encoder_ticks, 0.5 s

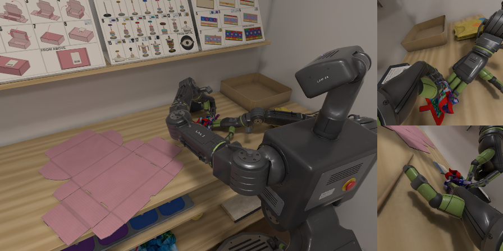R joints 56 35 -71 101 45 -42 19, 529 -25 721, 22 17 -96, 64 72 27, 95, tips 120 35 37, 26 140 101, 4 150 105, -17 140 103, -24 37 55. L joints 83 15 -77 49 110 -69 -28, 593 13 822, -27 -15 -95, -48 88 0, 0, tips 16 -45 121, 22 -59 126, 4 -51 122, -10 -43 56, -22 -42 51. Torso joints 264. Base. Camera -291 546 1466, 75 -34 -57, -40 -91 2
2684,2449,1242,3193,2563,1565,2260,95,120,35,37,26,140,101,4,150,105,-17,140,103,-24,37,55,2992,2218,1175,2602,3304,1262,1730,0,16,-45,121,22,-59,126,4,-51,122,-10,-43,56,-22,-42,51,264,0,0,2048

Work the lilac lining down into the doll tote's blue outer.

2687,2447,1240,3191,2567,1562,2258,95,120,35,37,26,139,101,4,149,105,-16,140,103,-24,37,55,2977,2250,1168,2710,3287,1315,1859,0,21,-76,102,20,-35,114,5,-37,114,-10,-42,56,-21,-42,51,264,0,0,2048
